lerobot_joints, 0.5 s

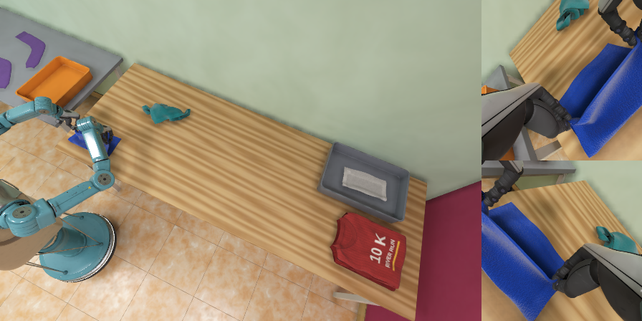R joints 74 18 -50 83 46 -100 37, 584 -109 64, -34 -5 -94, 93 15 -34, 0, tips 13 38 124, 21 47 124, 4 50 125. L joints 78 20 -58 86 52 -98 46, 575 102 65, -35 3 -94, -93 9 35, 0, tips 12 -37 124, 22 -49 125, 5 -51 126. Torso joints 211. Base. Camera 232 -999 1296, 43 12 -90, 42 -90 8
{"right_j1.pos": 74.4, "right_j2.pos": 17.6, "right_j3.pos": -50.1, "right_j4.pos": 83.2, "right_j5.pos": 46.3, "right_j6.pos": -100.2, "right_j7.pos": 36.9, "right_grip.pos": 0, "right_thumb_x.pos": 13.0, "right_thumb_y.pos": 38.1, "right_thumb_z.pos": 124.1, "right_index_x.pos": 21.2, "right_index_y.pos": 46.7, "right_index_z.pos": 124.5, "right_middle_x.pos": 4.4, "right_middle_y.pos": 49.6, "right_middle_z.pos": 124.9, "left_j1.pos": 78.3, "left_j2.pos": 20.3, "left_j3.pos": -57.8, "left_j4.pos": 85.5, "left_j5.pos": 51.8, "left_j6.pos": -97.8, "left_j7.pos": 45.9, "left_grip.pos": 0, "left_thumb_x.pos": 11.5, "left_thumb_y.pos": -37.3, "left_thumb_z.pos": 123.8, "left_index_x.pos": 21.5, "left_index_y.pos": -48.6, "left_index_z.pos": 125.1, "left_middle_x.pos": 5.1, "left_middle_y.pos": -51.0, "left_middle_z.pos": 125.8, "t1.pos": 210.7, "forward.pos": 0.0, "left.pos": 0.0, "turn_left.pos": 0.0}

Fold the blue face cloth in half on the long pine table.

{"right_j1.pos": 75.8, "right_j2.pos": 14.9, "right_j3.pos": -51.0, "right_j4.pos": 73.8, "right_j5.pos": 45.8, "right_j6.pos": -97.2, "right_j7.pos": 32.7, "right_grip.pos": 0, "right_thumb_x.pos": 18.6, "right_thumb_y.pos": 66.7, "right_thumb_z.pos": 110.9, "right_index_x.pos": 18.3, "right_index_y.pos": 29.1, "right_index_z.pos": 114.6, "right_middle_x.pos": 5.0, "right_middle_y.pos": 41.0, "right_middle_z.pos": 119.4, "left_j1.pos": 78.8, "left_j2.pos": 18.0, "left_j3.pos": -58.5, "left_j4.pos": 77.1, "left_j5.pos": 51.5, "left_j6.pos": -94.9, "left_j7.pos": 41.6, "left_grip.pos": 0, "left_thumb_x.pos": 18.8, "left_thumb_y.pos": -65.1, "left_thumb_z.pos": 111.7, "left_index_x.pos": 18.8, "left_index_y.pos": -29.6, "left_index_z.pos": 115.7, "left_middle_x.pos": 5.2, "left_middle_y.pos": -40.9, "left_middle_z.pos": 120.0, "t1.pos": 210.7, "forward.pos": 0.0, "left.pos": -0.2, "turn_left.pos": 0.0}
